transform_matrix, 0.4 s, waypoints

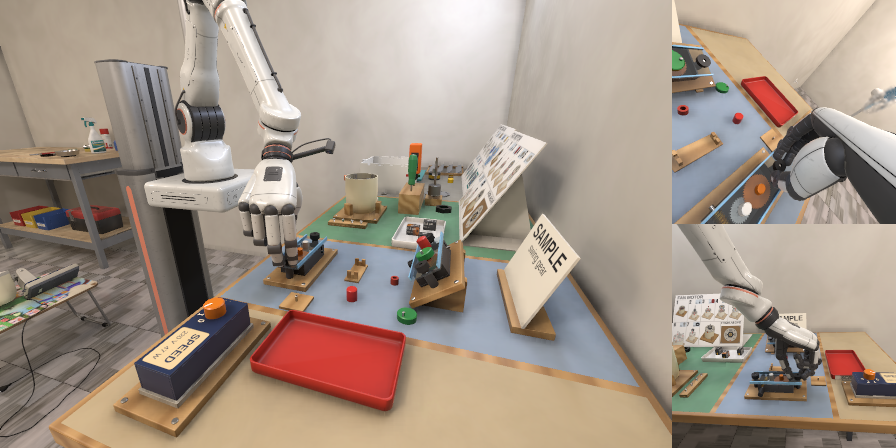R 486 -295 66, 0 0 -100, 31 -95 0, 18, tips 22 45 177, 34 84 178, 9 85 178, -14 57 94, -31 55 85. Base. Camera 775 -805 340, -31 89 -34, 95 32 -3
matrix: 0.951 0.309 0.000 0.486 0.309 -0.951 -0.004 -0.295 -0.001 0.003 -1.000 0.066; gripper: 0.018; thumb: 0.022 0.045 0.177; index: 0.034 0.084 0.178; middle: 0.009 0.085 0.178; ring: -0.014 0.057 0.094; little: -0.031 0.055 0.085
base: 0.000 0.000 0.000

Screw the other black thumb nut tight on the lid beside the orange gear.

matrix: 0.954 0.299 -0.001 0.487 0.299 -0.954 -0.003 -0.294 -0.002 0.003 -1.000 0.066; gripper: 0.000; thumb: 0.028 0.099 0.152; index: 0.029 0.057 0.167; middle: 0.007 0.061 0.166; ring: -0.014 0.057 0.088; little: -0.029 0.057 0.079
